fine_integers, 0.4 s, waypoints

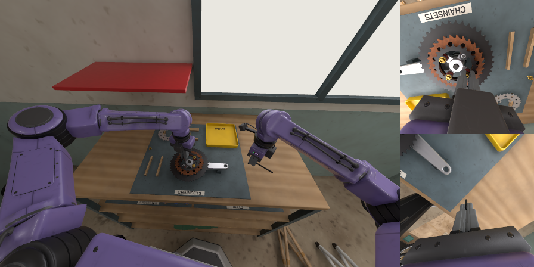R 470 -129 124, 0 0 -100, 89 -45 0, 4. L 463 166 85, 0 0 -100, 17 98 0, 8. Base. Head 13 46. Camera 129 18 598, 68 15 -72, 22 -98 0
46964,-12905,12369,26752,16415,5,421,46255,16629,8497,2727,31291,-40,825,0,0,0,2198,7998

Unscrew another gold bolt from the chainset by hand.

46955,-12876,12324,26854,16243,42,0,46268,16630,8455,-13456,28360,-54,19,25,0,0,2184,8005
